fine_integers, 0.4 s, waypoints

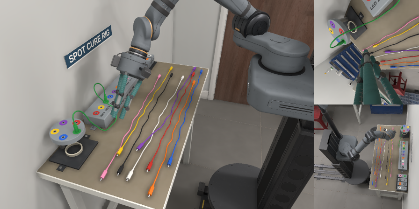R 561 314 140, 16 60 -78, 9 -80 -60, 23. Base. Camera 234 837 632, 26 -75 -61, -95 -32 -1
56104,31424,13963,-24853,-393,-2411,2315,0,0,0

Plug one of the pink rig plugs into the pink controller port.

55418,43278,4468,-21363,-433,137,2317,11,6,-1
